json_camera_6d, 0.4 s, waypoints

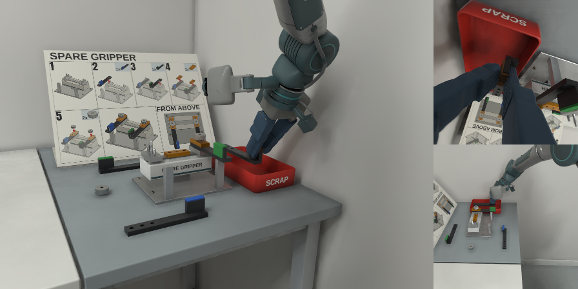R 80 10 739, -29 71 65, -85 12 -51, 10. Base. Camera 280, 3 -96 -26
{"arm": {"position": [0.080, 0.010, 0.739], "rotation": [0.435, 0.699, -0.568, -0.853, 0.115, -0.510], "gripper": 0.010}, "base": [0.000, 0.000, 0.000]}

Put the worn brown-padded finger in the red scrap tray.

{"arm": {"position": [0.079, 0.052, 0.747], "rotation": [0.434, 0.700, -0.567, -0.853, 0.115, -0.510], "gripper": 0.000}, "base": [0.000, 0.000, 0.000]}
